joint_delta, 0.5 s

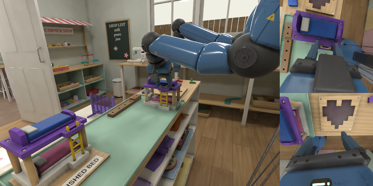R joints 7 19 95 0 -114 159, 539 -271 171, 1 1 -100, 24 -97 0, 94. L joints -18 16 87 31 -88 -64, 518 -51 137, 4 -56 -83, -100 -7 0, 50. Torso joints 745. Camera 220 589 329, 53 -78 -32, -83 -55 -5

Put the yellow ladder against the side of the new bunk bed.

L515497543504458508500
